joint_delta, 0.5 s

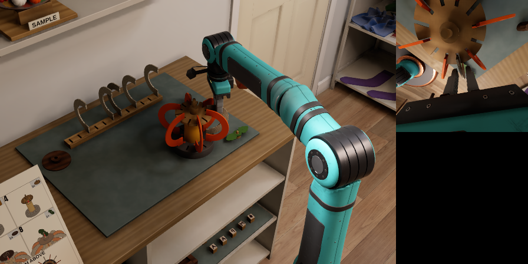R joints 10 -2 100 -3 82 104, 631 -107 156, -1 -5 -100, 92 -39 1, 18. Base. Camera -365 741 1176, 60 -46 -65, -59 -81 3

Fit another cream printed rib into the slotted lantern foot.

R476528432512539365500 B500500500
